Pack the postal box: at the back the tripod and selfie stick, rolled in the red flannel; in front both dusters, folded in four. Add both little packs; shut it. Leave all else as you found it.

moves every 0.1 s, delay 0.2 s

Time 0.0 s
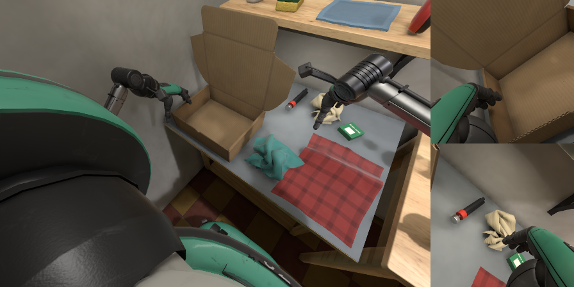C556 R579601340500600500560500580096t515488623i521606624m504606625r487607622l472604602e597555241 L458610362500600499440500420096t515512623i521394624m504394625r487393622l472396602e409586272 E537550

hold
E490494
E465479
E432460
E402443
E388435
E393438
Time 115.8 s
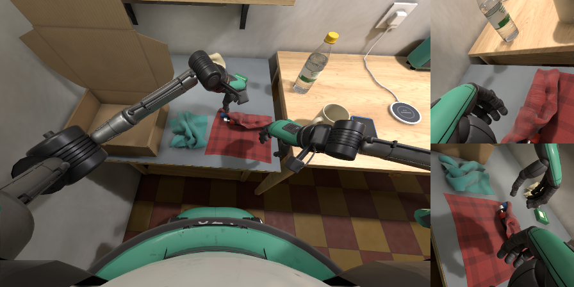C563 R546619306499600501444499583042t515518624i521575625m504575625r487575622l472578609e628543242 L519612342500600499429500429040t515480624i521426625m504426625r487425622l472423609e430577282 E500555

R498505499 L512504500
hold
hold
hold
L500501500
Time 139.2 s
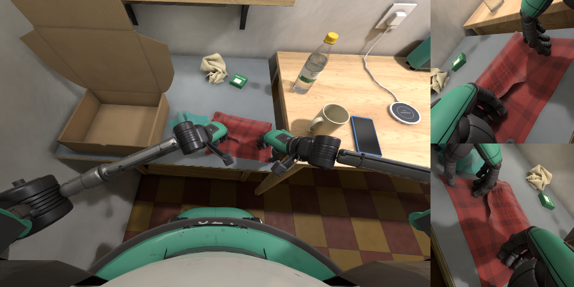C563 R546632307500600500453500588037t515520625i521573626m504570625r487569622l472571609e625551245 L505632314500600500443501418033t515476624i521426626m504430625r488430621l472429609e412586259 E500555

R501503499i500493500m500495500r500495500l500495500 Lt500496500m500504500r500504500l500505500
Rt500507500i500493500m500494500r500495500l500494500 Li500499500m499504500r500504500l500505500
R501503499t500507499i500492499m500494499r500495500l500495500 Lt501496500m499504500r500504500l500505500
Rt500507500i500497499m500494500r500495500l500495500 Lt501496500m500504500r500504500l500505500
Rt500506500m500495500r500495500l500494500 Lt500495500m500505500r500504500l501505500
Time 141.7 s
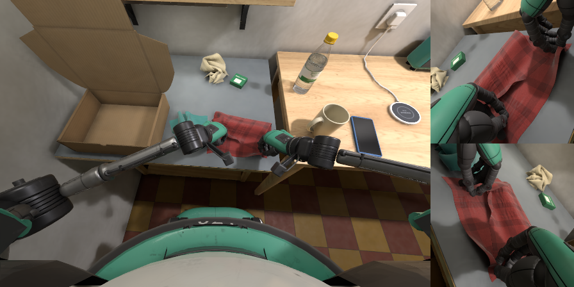C563 R546633307500600500453500588000t516549623i522561624m504555624r487555622l472558609e625551245 L504633314500600500443500418000t517440619i521433625m505458623r488447621l472446609e412586259 E500555

hold
hold
L500504500
hold
hold
L500503499
hold
hold
Ri499490496
hold
hold
L501504500
R501503500
L500503499
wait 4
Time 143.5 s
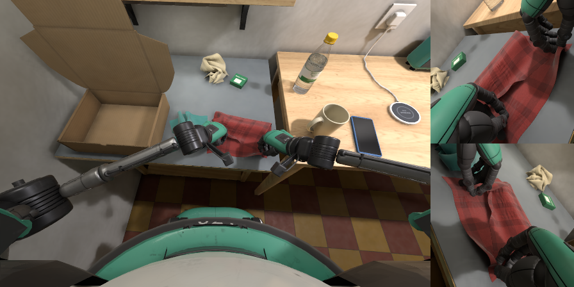C563 R546633307500600500453500588000t516549623i521561624m504555624r487555622l472558609e625551245 L504633314500600500443500418000t517440619i521433624m505459623r488447621l472446609e412587259 E500555

L500499500501500500500
L499498499501500499500
L499496499502501498500i499510497
L499495499502501498500
L500496500
L500498500501500500500m500500498
Lt500497497i500506499m500496500
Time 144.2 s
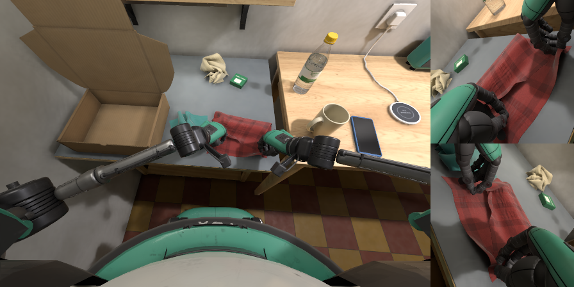C563 R546633307500600500453500588000t516549623i521561624m504555624r487555622l472558609e625551245 L504631314502600503442504419000t517440619i521433625m505459623r488447621l472446609e410586258 E500555

Lt499505501i500501500m499494501
Lt498510502i500498500m499494502l500499500
Lt498517504i500497501m499488503r499494501l499494501
L500500501t498526505i500494501m499478504r500489501l499487501
Lt498534504i500493501m500477502r500478500l499481500
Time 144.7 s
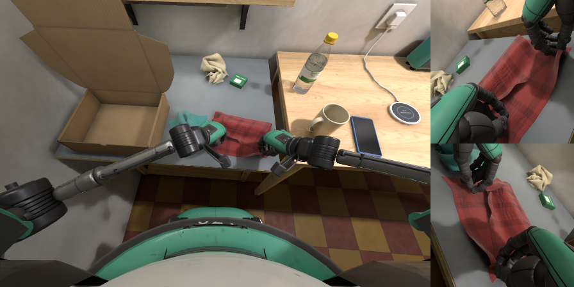C563 R546633307500600500453500588000t516549623i521561624m504555624r487555622l472558609e625551245 L504631314502600504442505419000t517444619i521432625m504455623r488447621l472446609e410586257 E500555

Lt499527502m500480500r500483499l501486500
L499499500m501488499r500489499l501491499
Lm500494500r500496500l501494499
Lt500501500
hold
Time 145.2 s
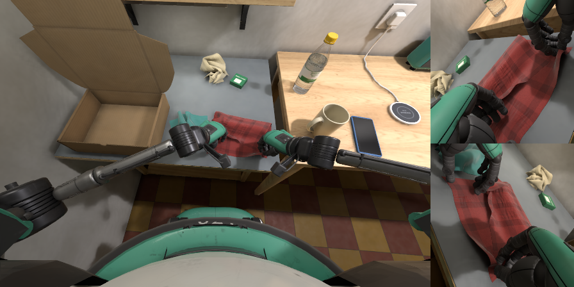C563 R546633307500600500453500588000t516549623i521561624m504555624r487555622l472558609e625551245 L504631314502600504442505419040t515480624i521425626m504427625r487426621l472426610e410586258 E500555

L500499500500500499500
L499499500
hold
hold
hold
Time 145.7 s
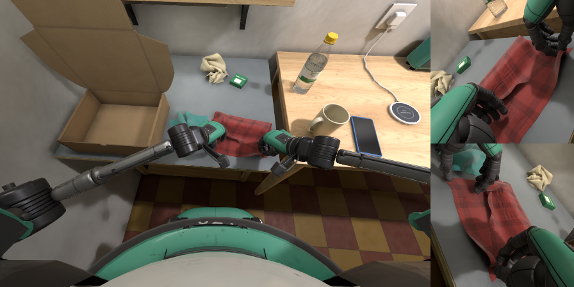C563 R546633307500600500453500588000t516549623i521561624m504555624r487555622l472558609e625551245 L503630314503600504442505419042t515481624i521424626m504425625r487425622l472422609e409586257 E500555

hold
L500502501
L500503501
L500504500
L500504500
L500504500
L500504500
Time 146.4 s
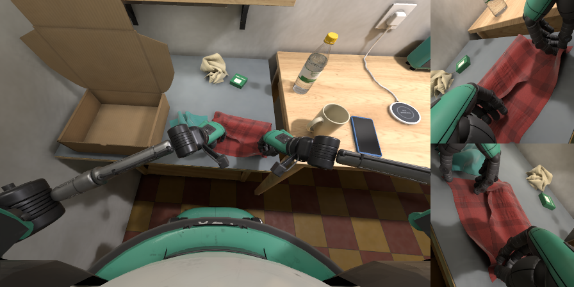C563 R546633307500600500453500588000t516549623i521561624m504555624r487555622l472558609e625551245 L503631314503600504442505419042t515481624i521424626m504425625r487425622l472422609e409586257 E500555

L500504500
R500500500500500500500 L500500500
hold
L500500501
hold
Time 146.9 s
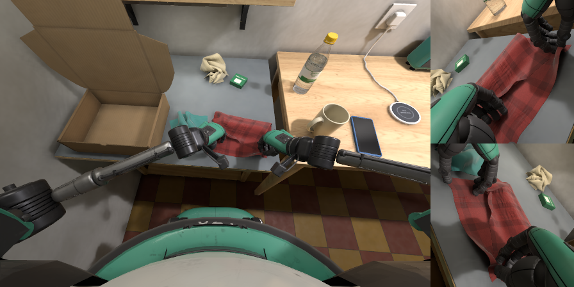C563 R546632307500600500453500588000t516549622i521561624m504555624r487555622l472558609e625551245 L503632313503600504442505419042t514481624i521424626m504425625r487425622l472422609e409586257 E500555

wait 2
Lt500495500i500507499m500505500r500505500l500506500
hold
Lt500495500m500505500r500505500l500506500
Lt500496500i500504500m500505500r500505500l501506500
Lt500496500i500504500m500505500r500505500l501505500
